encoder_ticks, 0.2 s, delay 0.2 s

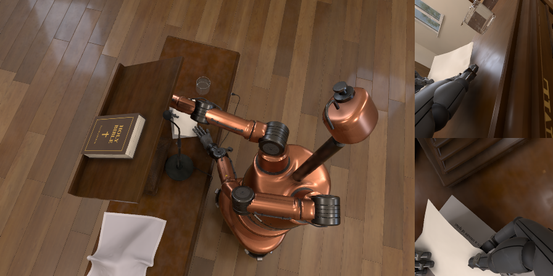R joints 51 75 -42 29 26 91 -32, 265 -591 815, -68 58 -45, 44 -17 -88, 0, tips 12 34 106, 14 44 106, 5 37 59, -8 34 53. L joints -30 114 42 74 -167 22 81, 189 -429 726, 7 -29 -96, 5 96 -28, 25, tips 47 -87 62, 23 -122 80, 3 -129 86, -15 -122 81. Torso joints 138. Camera 637 95 2467, -25 -28 -93, -85 52 7
2626,2900,1569,2375,2346,3081,1687,0,12,34,106,14,44,106,5,37,59,-8,34,53,1708,3342,2526,2887,150,2295,2968,25,47,-87,62,23,-122,80,3,-129,86,-15,-122,81,138

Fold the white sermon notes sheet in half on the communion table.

2595,2866,1547,2435,2310,3105,1674,0,13,41,104,15,37,104,5,37,60,-8,34,54,1681,3332,2501,2872,176,2283,2969,10,46,-87,63,23,-122,80,4,-106,104,-15,-122,81,138
